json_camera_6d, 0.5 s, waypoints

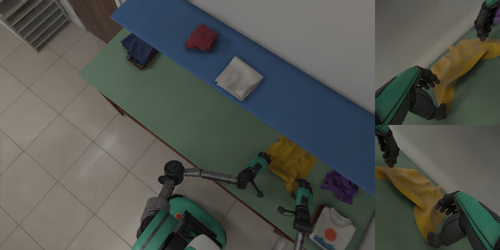R 568 329 1144, 16 -9 98, 36 -92 -15, 55, tips 13 15 123, 21 85 125, 4 84 125, -13 85 122, -27 87 109. L 404 212 1182, 31 3 95, -72 66 22, 48, tips 15 -21 122, 21 -85 126, 4 -84 126, -13 -85 122, -28 -87 109. Base. Camera 1219, 0 -27 -96
{"right": {"position": [0.568, 0.329, 1.144], "rotation": [-0.920, -0.373, 0.117, 0.356, -0.923, -0.146], "gripper": 0.055, "thumb": [0.013, 0.015, 0.123], "index": [0.021, 0.085, 0.125], "middle": [0.004, 0.084, 0.125], "ring": [-0.013, 0.085, 0.122], "little": [-0.027, 0.087, 0.109]}, "left": {"position": [0.404, 0.212, 1.182], "rotation": [0.623, 0.749, -0.226, -0.718, 0.662, 0.216], "gripper": 0.048, "thumb": [0.015, -0.021, 0.122], "index": [0.021, -0.085, 0.126], "middle": [0.004, -0.084, 0.126], "ring": [-0.013, -0.085, 0.122], "little": [-0.028, -0.087, 0.109]}, "base": [0.000, 0.000, 0.000]}

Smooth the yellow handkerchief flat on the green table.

{"right": {"position": [0.546, 0.350, 1.152], "rotation": [-0.913, -0.391, 0.114, 0.376, -0.917, -0.133], "gripper": 0.074, "thumb": [0.025, -0.004, 0.121], "index": [0.021, 0.085, 0.125], "middle": [0.004, 0.084, 0.125], "ring": [-0.013, 0.085, 0.122], "little": [-0.027, 0.087, 0.109]}, "left": {"position": [0.385, 0.233, 1.189], "rotation": [0.630, 0.745, -0.219, -0.716, 0.666, 0.208], "gripper": 0.072, "thumb": [0.017, 0.003, 0.121], "index": [0.021, -0.085, 0.126], "middle": [0.004, -0.084, 0.126], "ring": [-0.013, -0.085, 0.122], "little": [-0.027, -0.087, 0.109]}, "base": [0.000, 0.000, 0.000]}
